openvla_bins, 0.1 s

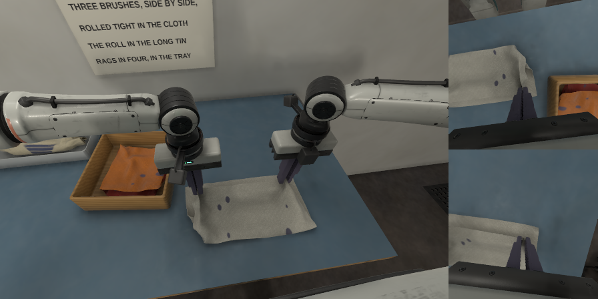R 165 77 547, -4 64 77, 99 -8 11, 10. L -70 102 524, 2 63 77, -99 12 -7, 2. Base. Head -10 50. Camera 519, 0 -64 -76

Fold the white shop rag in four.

128 129 133 128 128 128 15 127 129 133 129 129 127 7 128 128 128 128 128
